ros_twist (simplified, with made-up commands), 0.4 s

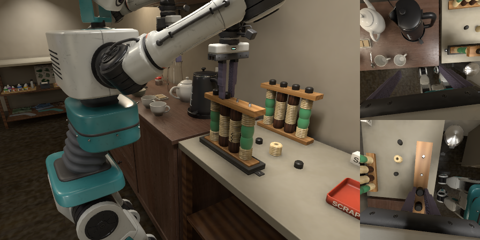R 416 -199 221, 0 0 -100, -99 13 0, 27. L 400 141 314, 0 0 -100, 0 -100 0, 128. Base. Camera -153 -771 443, 51 78 -37, 83 -56 -2

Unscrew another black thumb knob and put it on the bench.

right_twist: {linear: {x: 0.001, y: 0.000, z: 0.000}, angular: {x: 0.00, y: 0.00, z: 1.56}}
right_gripper: {position: 0.000}
left_twist: {linear: {x: 0.000, y: 0.000, z: 0.000}, angular: {x: 0.00, y: 0.00, z: 0.00}}
left_gripper: {position: 0.128}
cmd_vel: {linear: {x: 0.000, y: 0.000}, angular: {z: 0.000}}
